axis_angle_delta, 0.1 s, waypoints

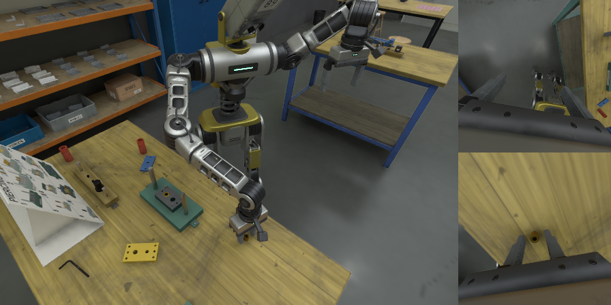R 571 -149 24, 0 0 -100, 26 -97 0, 40. L 354 238 390, 0 0 -100, 0 -100 0, 110. Base. Camera 958 -354 776, -70 25 -67, 33 95 1

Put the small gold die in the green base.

right position: 0.0 0.0 0.0; rotation: 0.25 -0.42 -0.87 0.4; gripper: 0.0
left position: -0.1 0.1 0.0
base: 0.0 0.0 0.0
